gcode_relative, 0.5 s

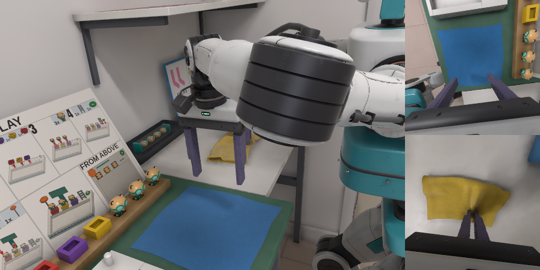R 432 -108 19, 0 0 -100, 7 -100 0, 10. L 363 268 116, 0 -8 -100, 100 1 0, 90. Base. Camera 110 786 459, 44 -80 -40, -89 -45 -8

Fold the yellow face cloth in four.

T1 G91 G1 X4.0 Y-2.4 Z12.6 A0.0 B-0.1 C0.0 S49.9
